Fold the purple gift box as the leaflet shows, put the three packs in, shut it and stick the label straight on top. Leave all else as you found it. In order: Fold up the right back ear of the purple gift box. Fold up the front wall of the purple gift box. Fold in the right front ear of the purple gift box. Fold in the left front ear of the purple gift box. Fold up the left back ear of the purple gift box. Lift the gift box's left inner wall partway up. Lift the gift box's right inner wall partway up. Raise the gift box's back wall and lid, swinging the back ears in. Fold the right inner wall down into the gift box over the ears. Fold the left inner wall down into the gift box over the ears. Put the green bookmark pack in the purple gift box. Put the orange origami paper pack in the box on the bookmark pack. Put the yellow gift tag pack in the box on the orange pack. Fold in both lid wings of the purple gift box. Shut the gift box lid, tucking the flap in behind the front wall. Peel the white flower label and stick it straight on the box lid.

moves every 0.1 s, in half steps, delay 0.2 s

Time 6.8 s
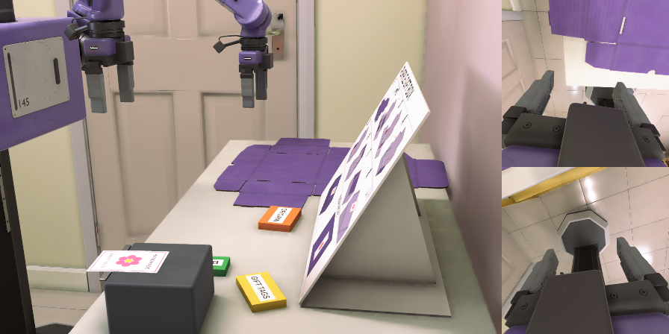C518 R432562547500600500468500405094e375485489 L501580635500600500468500405094e431481646

hold
B503500506
B511500520
L500500502 B522501539
R506502501 B530501556
R508502503 B535502564
L502504504 B535502564
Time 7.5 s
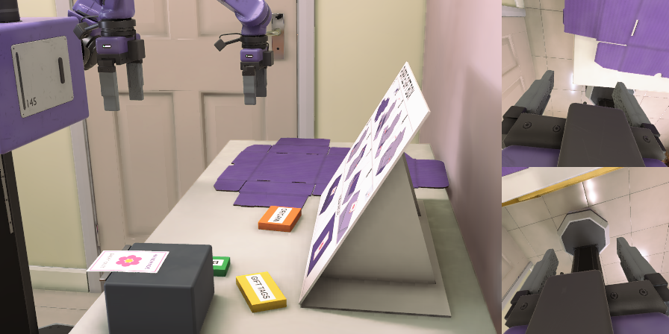C518 R445562553500600500479500402094e391485490 L504580649500600500479500402094e432481650

B531502556
B522501540
L498496498 B511500520
L498496496
R493498495 L497496494
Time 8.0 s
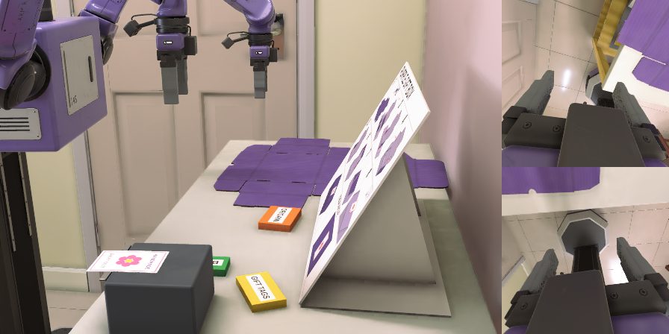C518 R462562565500600500493500400094e421485494 L506581668500600500493500400094e434481660

hold
hold
hold
R502500502
hold
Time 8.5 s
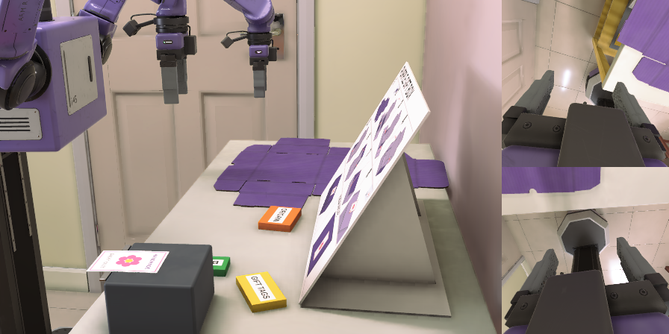C518 R461562564500600500493500400094e420485494 L506580667500600500493500400094e434481659

hold
hold
hold
L502500498500502500500
L506502487500510502500
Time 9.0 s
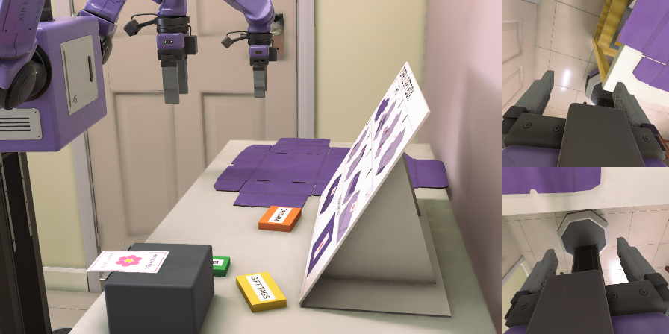C518 R461562564500600500493500400094e420485494 L506580667500600500493500400094e434481659

L514506468502522504500
L526510446504536503500e527516493
L537514423505550505500e537524489
L542518402503564506500e545532488
L546520380503574508500e554542483
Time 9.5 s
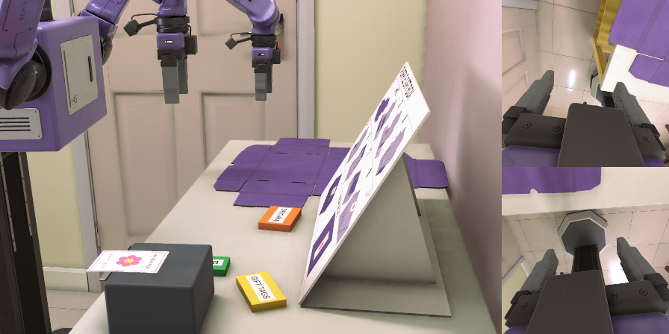C518 R461562564500600500493500400094e420485494 L509582659498600502475502403094e438484658

L547522359501582506500e558550481
L547520341499588504500e562558480
L545516329492592503500e564566478
L541508324488592499500e562570478
L537502326484588498500e560578479
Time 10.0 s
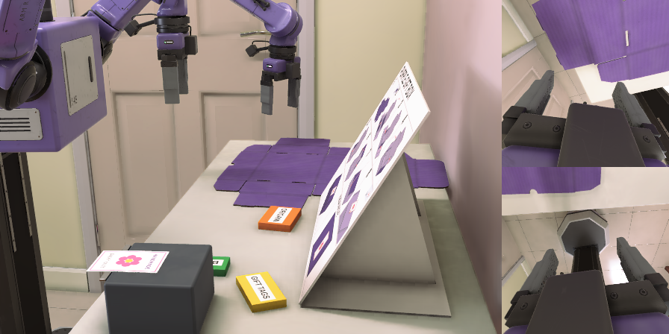C518 R461562564500600500493500400094e420485494 L520586625495600504419499441094e451495654

L534494335481582494500e554582481
L534486351477576493500e550588482
L535482373475566491500e542586485
L536482401475556493500e535586486
L538486429475544493500e531584488
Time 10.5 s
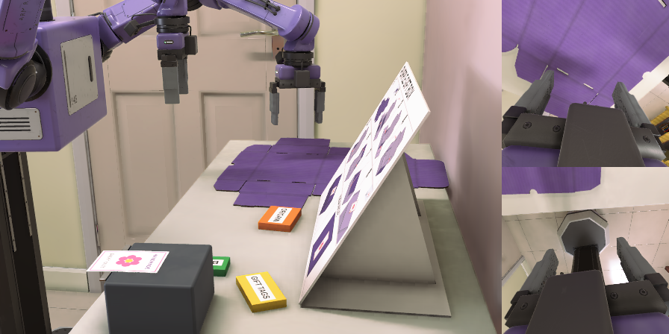C518 R461562564500600500493500400094e420485494 L527584592498600492400498496094e463513648

L539492455475534495500e525582493
L537502477477526497500e520578496
L534510496480518500500e514568496
L529518508484514502500e507558495
L524522515486508504500e505550495
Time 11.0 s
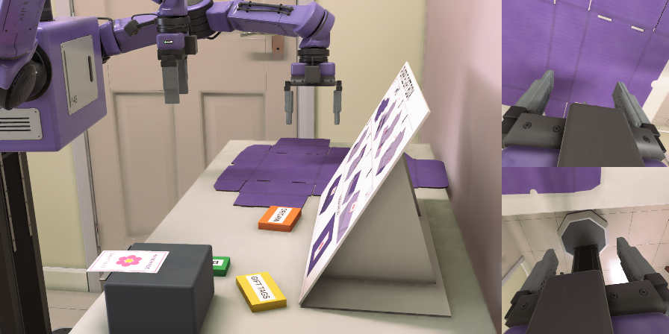C518 R461562564500600500493500400094e420485494 L535584584496597476402501519094e468530646

L518522516490506503500e502538498
L512518515492502503500e502530502
L505512509496502500500e501516506
hold
hold
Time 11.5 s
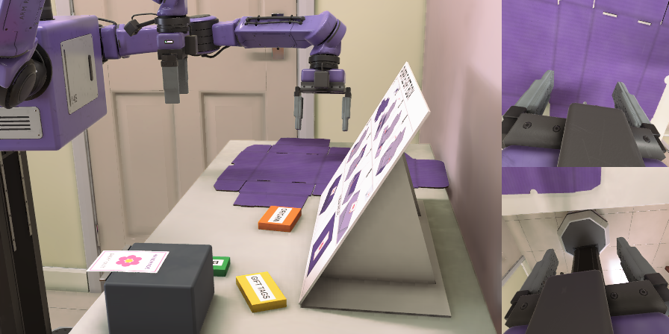C518 R461562564500600500493500400094e421485494 L538588587493595470403500523094e469538645

hold
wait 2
R502500502500498500500
R506502503498492500500
R515508510496480499500e526512511
R529514519494464499500e544522517
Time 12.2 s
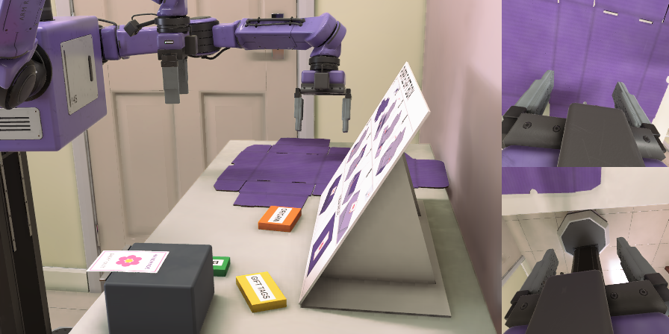C518 R461562564500600500495500400094e421485494 L538588587493595470403500523094e469538646

R540520529492450499500e565534524
R549526538492438499500e578546531
R555532550492428499500e589560537
R560540561494420499500e594574543
R561544571496416500500e595588549
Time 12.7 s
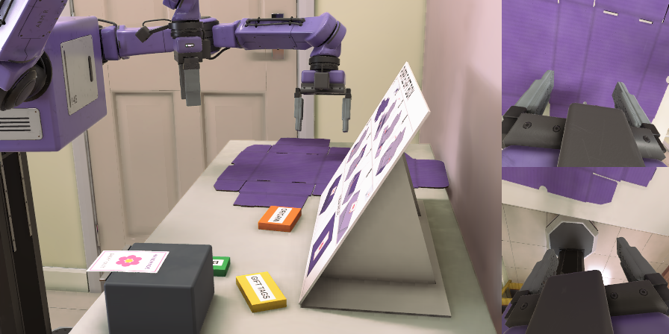C518 R470567571501600494531494405094e434493500 L538588587493595470403500523094e469538646

R560550575498416502500e591602549
R556554578500418502500e583614550
R552558576504424501500e570620548
R545558571506432503500e556620547
R538556562507440505500e542614543
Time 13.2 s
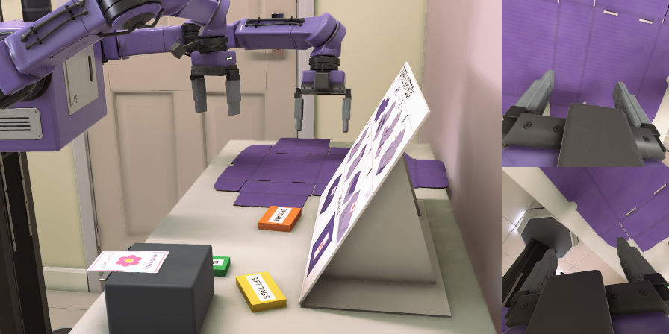C518 R482577586503600494580494441094e453514510 L538588587493595470403500523094e469538646

R530552551507450505500e529600537
R523548539504460503500e518586528
R516538528504472503500e511568521
R508526517502482502500e506548513
R505514509502490500500
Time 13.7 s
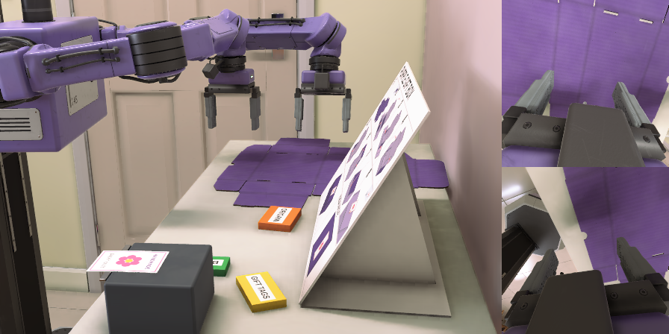C518 R489589597500600499597500475094e460535519 L538588587493595470403500523094e469538646

hold
hold
hold
R514524496500502500478
R527550493500502500460
R537572489500502500468
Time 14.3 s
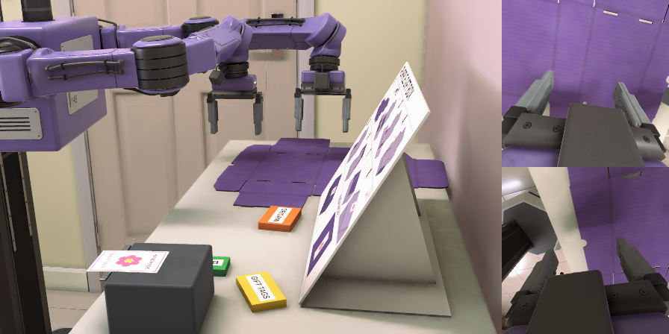C518 R490590598500600500597500478094e460539520 L538588587493595470403500523094e469538646

R537576491e499552504
R526566495
R512556499
R504540500
R500528500
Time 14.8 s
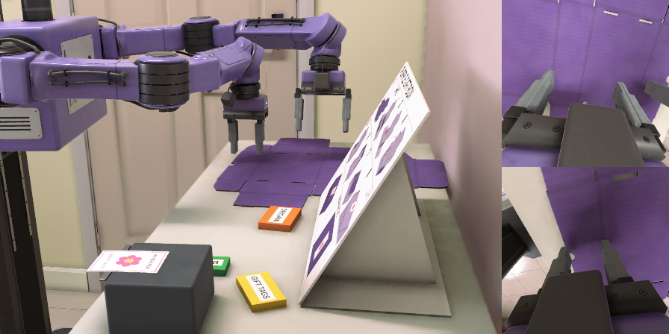C518 R496605597500600500597500477050e460548521 L538588587493595470403500523094e469538646

R498516500
R492516501
R480516504
R468516506
R455516510e499510492
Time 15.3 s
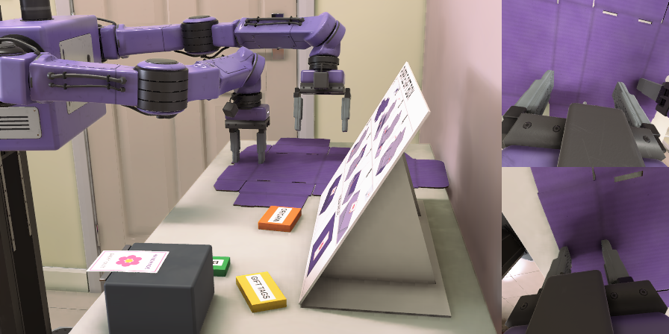C518 R496607597500600500597500477049e460548521 L538588587493595470403500523094e469538646

R449516512500500502500 L498502500
R459516509 L500526500
R473512507 L500556502
R482498504 L500580502
R485482506500500500500 L500584502
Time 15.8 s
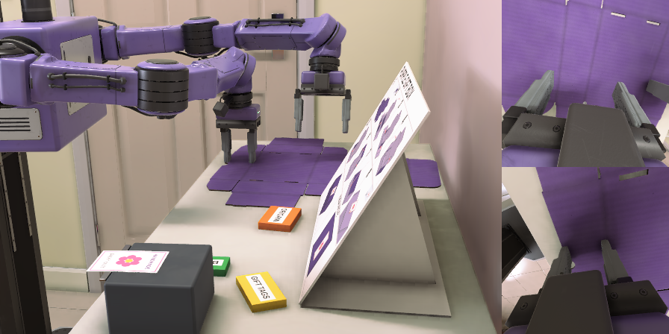C518 R490607598500600500597500477049e460548520 L538590587493595470403500523094e469540646

R481480512500500496500 L500570500
R478482519499500492500 L498558500500500500500
R473496526499500488500e502492518 L498544498
R473500527497500488500e500498516 L498538500
R482502520 L500528500
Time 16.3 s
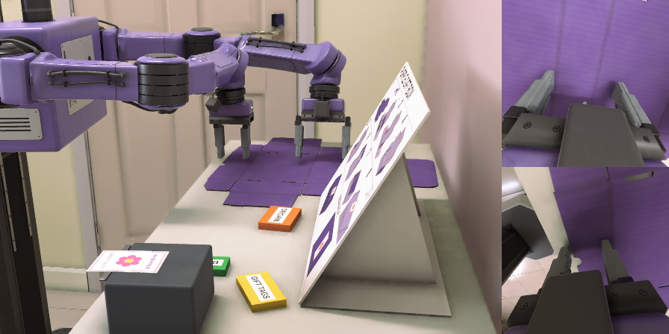C518 R486604601504600500597496477050e460545521 L538606587493595470403500523094e469546645

R493502511500500496500
hold
R504502500
hold
hold
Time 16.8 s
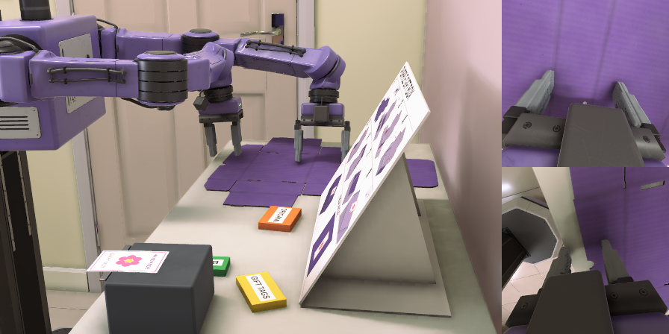C518 R483605604508600499597492477050e460546523 L538606587493595470403500523094e469546644

hold
R506502499
R508502499
hold
hold
hold
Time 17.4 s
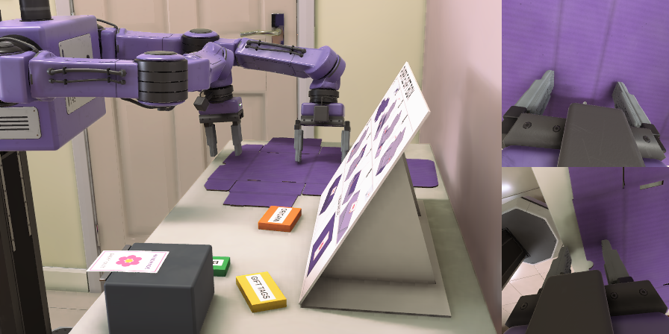C518 R483604604508600499597492477050e461546522 L538606587493595470403500523094e469546644

R504510501501500510500 L500508500
R504518501502498516500 L500492500
R504522500502498516500 L500490500
R500520500
R492512501 L498492500
R486510502
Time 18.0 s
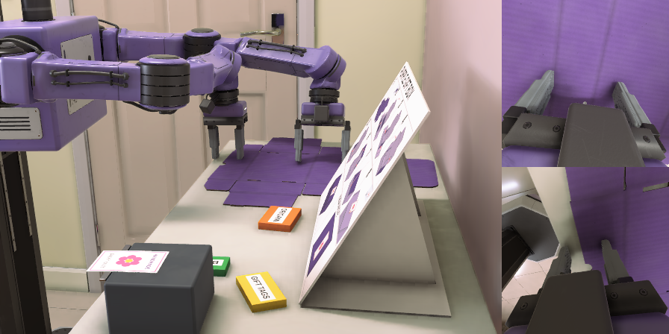C518 R484607604500600500597500478050e460548523 L538605588493595470403500523094e469545645

R480510504
R478508505
R480500504 L500504500
R488492501e500502498 L500508500
R506484499498500496500 L500520500
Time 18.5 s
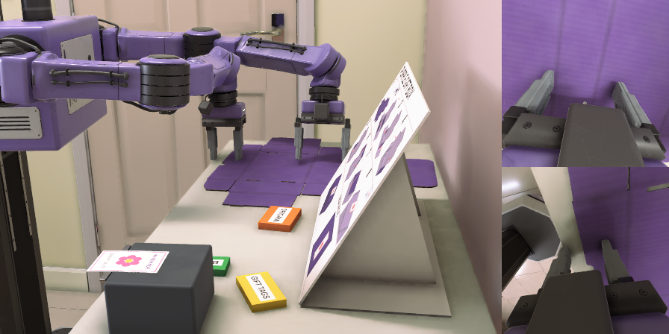C518 R482607604501600500597499478050e460547523 L538605588493595470403500523094e469545645

R520480496496500486500 L500526498
R520484496 L500524498
R512494497499500492500
hold
hold
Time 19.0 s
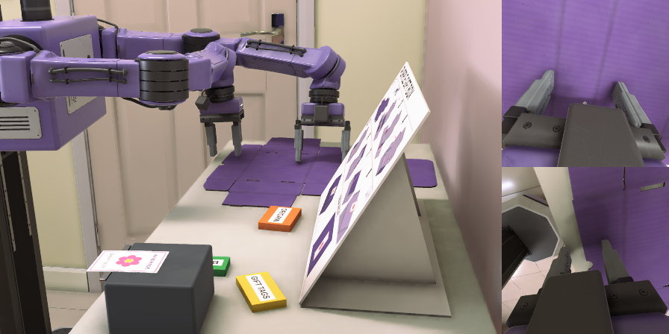C518 R483604604507600498597493478050e461545523 L538606588493595470403500523094e469546644

hold
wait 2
R514516496
R527528493
R539528491e498524500
R541514491
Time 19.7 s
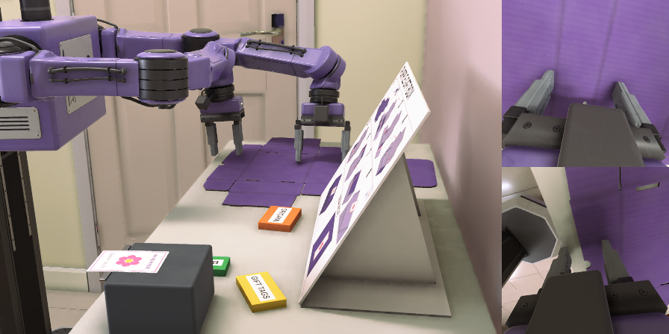C518 R485605603507600498597492477050e461546523 L538606588493595470403500523094e469546644

R532490494
R524472495
R532450494
R537444491e502468502
R518470496e502482500
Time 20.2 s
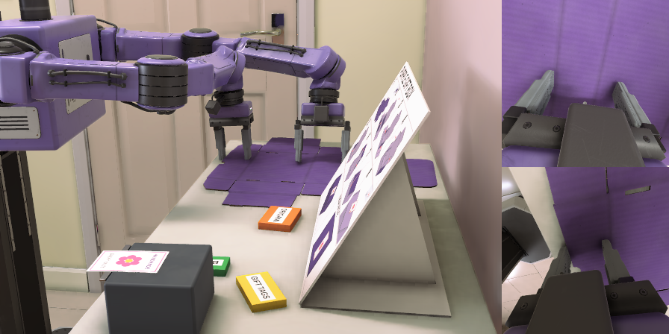C518 R489603602505600499597495478051e460545523 L538606588493595470403500523094e469546644

R480508504e500504496
R465544508e500520500
R478560505e498534498
R504550500e498530500 Le500512500
R522526495500500498500
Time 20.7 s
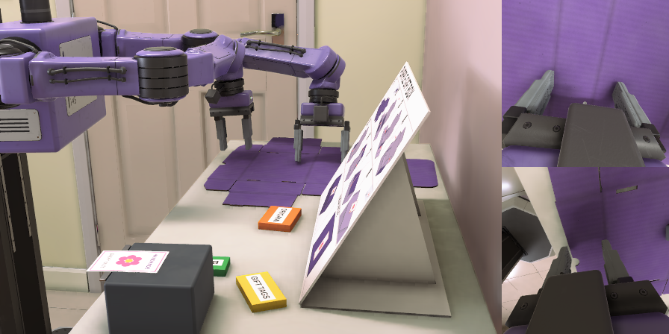C518 R488603602507600498597492478050e461546523 L538606588493595470403500523094e469546644

R526490495497500490500
R524464495495500478500
R532438494492500465500
R545424490491500457500e500442496
R569426485491500457500e498452498
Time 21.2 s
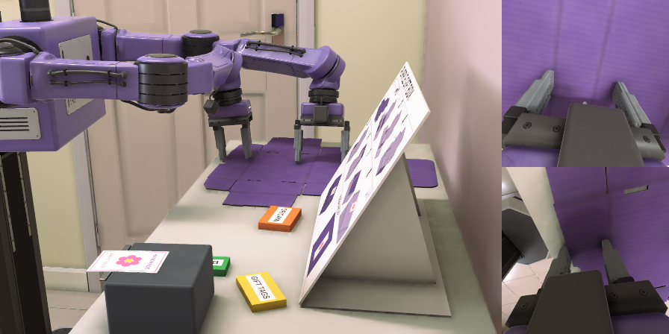C518 R489604602513599497597486478051e461543523 L538606588493595470403500523094e469547644

R578442482491500463490e498468498
R580468482494500470500e500490502
R574490483496500480480e500502500
R565518486e502522504
R553534487500500496490
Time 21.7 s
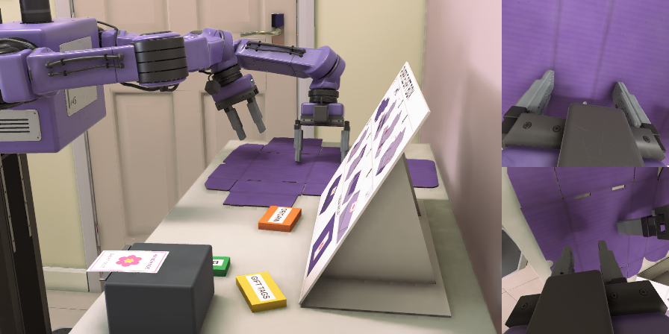C518 R504591599541591490588458480027e460537523 L538606588493595470403500523094e469547644

R539544491
R530550494
R522540495500500500500
R514526498500502502500
R504484500505510505500e500494500
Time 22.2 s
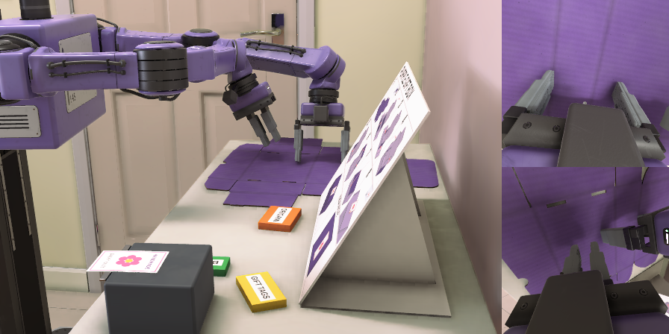C518 R512598597543590490588456480017e461543524 L538606588493595470403500523094e469546644

R488446501511522509500e500472496 Le500508502
R461416495516528512500e498452480
R430416487518532514482e493438463
R400440474518536512500e492444451
R383474464515540510500e486448439
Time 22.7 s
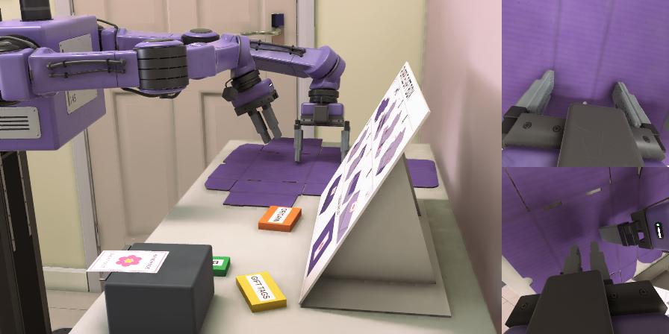C518 R509590597537592491586462467017e460536521 L538606588493595470403500523094e469546644

R377512453513542508500e486464437
R384538442513542506500e484478433
R402562427513544506500e482500424
R423578415513544508500e480522416
R448592406513544508500
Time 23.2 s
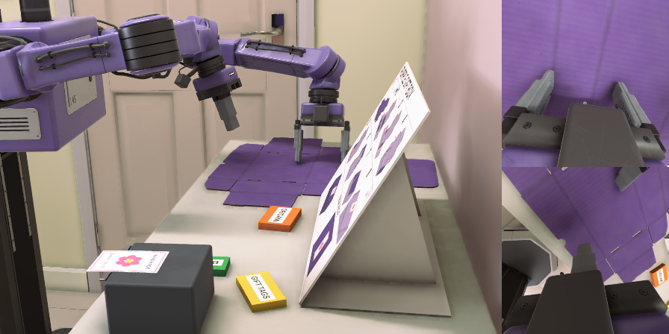C518 R482589586530595493572472437000e457529507 L538606588493595470403500523094e469546644

R468594401513542508500
R487574397513542508500e458540404
R505546397513542506500e448530404 Le498514502
R529516410513542504500e450518418
R549502427510542503500
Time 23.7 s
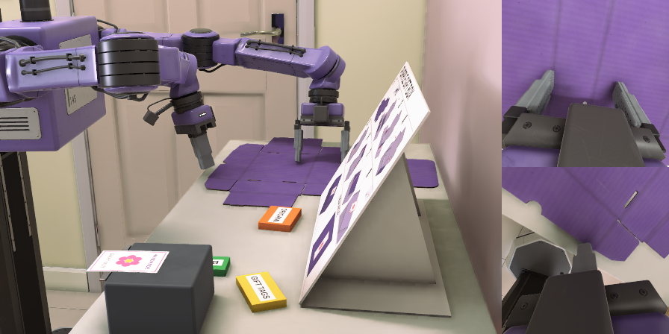C518 R474604568524597494552482416000e449537487 L538606588493595470403500523094e469546644

R566488444508538503500
R573488455507536507500
R581490470505532509500e505496507
R589496489505532511500e522502528
R587500519505530511500e539502554
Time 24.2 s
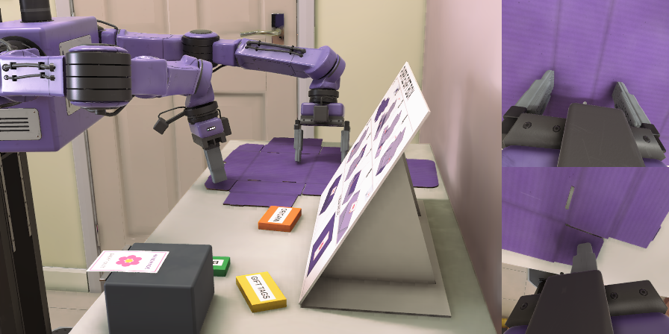C518 R485604553519598495525490404000e444537479 L538606588493595470403500523094e469547644

R578502545505532511500e547502571
R556504566505530511500e546498577
R536504576507532511500e539502574
R511504573507530509500
R494502565507532509500
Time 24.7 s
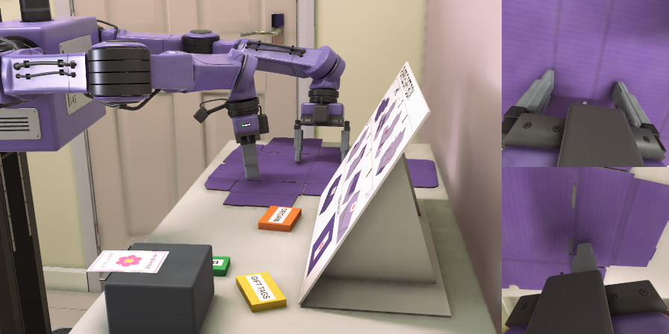C518 R500603560509599496503495400000e453537493 L538606588493595470403500523094e469547644

R484504550505530511500
R488502536505530511500
R517504522505520507500
R552502512e512512533
R580504494e512522533
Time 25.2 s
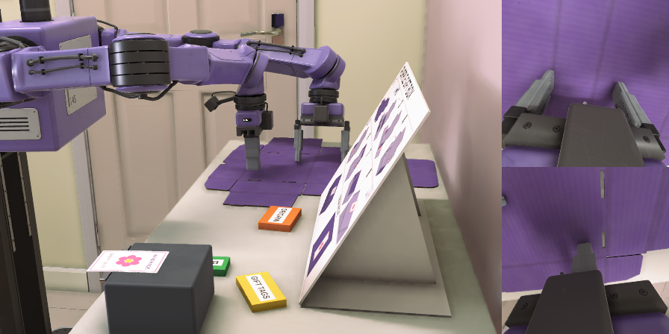C518 R499603572501600499480499402000e456536502 L538606588493595470403500523094e469547644

R590504477502500500517e509520527
R584504443502500500500e502518502
R574504414506500499527e495516474
R567504393508500499500e486516453
R563504387510500497516e483518448
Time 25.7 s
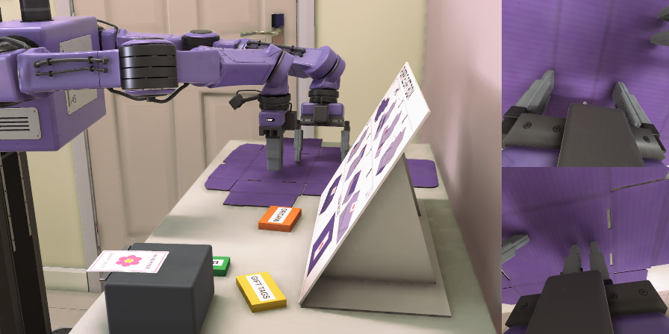C518 R514603568500600500478500403031e458539505 L538606588493595470403500523094e469547644

R563504389508500497500
R558504396508500497500
R543504426
R523504461
hold
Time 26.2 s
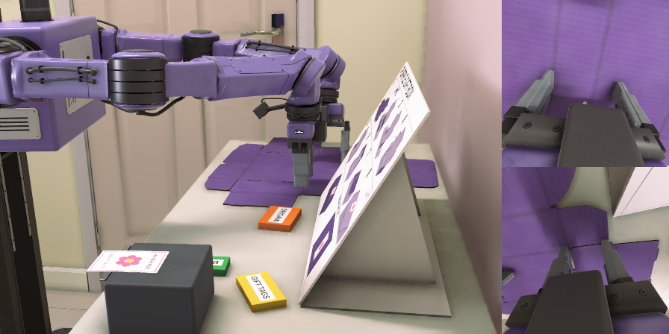C518 R527603544502600507478507403049e455542496 L538606588493595470403500523094e469547644

hold
hold
hold
hold
hold
R502506500
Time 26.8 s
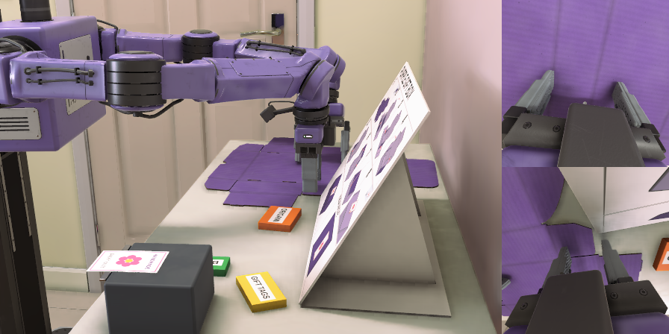C518 R528604541502600507478508403049e455542496 L538606588493595470403500523094e469547644

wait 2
R504504500
hold
R506506501
R507522505
R509536509
R509536509
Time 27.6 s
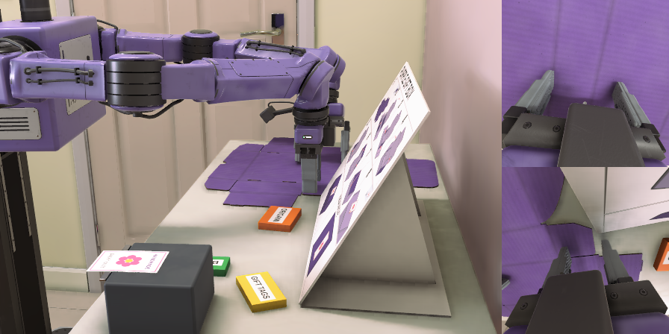C518 R528605542502600507478508403049e455543497 L538606588493595470403500523094e469547644

hold
hold
hold
R510512515
R511508525
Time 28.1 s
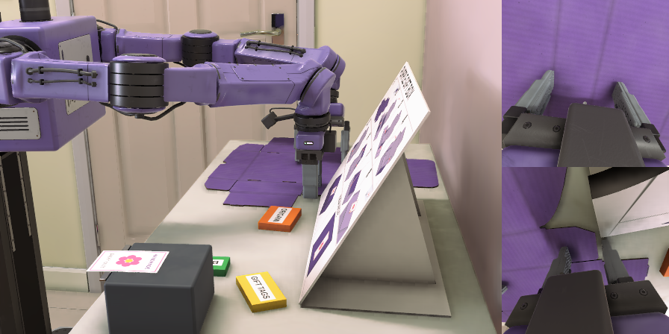C518 R528607542502600506477506403050e455544498 L538606588493595470403500523094e469547644

R511494527e506502513
R511476523e505494507
R511454525e503486508
R509446527
R505472509
